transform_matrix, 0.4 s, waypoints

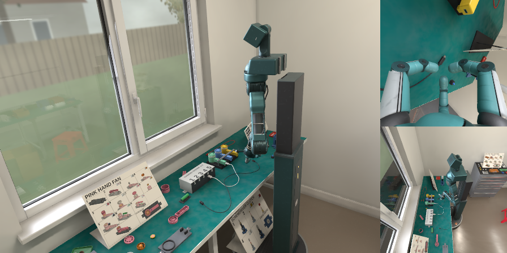R 196 -190 818, 22 -63 -75, -23 -78 59, 24, tips 0 -20 137, 17 10 136, -18 10 137. Base. Camera -493 1473 1803, 55 -75 -37, -83 -55 -10
matrix: 0.948 -0.232 0.215 0.196 -0.047 -0.775 -0.630 -0.190 0.313 0.587 -0.746 0.818; gripper: 0.024; thumb: 0.000 -0.020 0.137; index: 0.017 0.010 0.136; middle: -0.018 0.010 0.137
base: 0.000 0.000 0.000

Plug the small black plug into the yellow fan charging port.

matrix: 0.713 -0.697 0.077 0.194 -0.559 -0.630 -0.539 -0.185 0.425 0.341 -0.839 0.810; thumb: 0.000 -0.021 0.137; index: 0.017 0.010 0.137
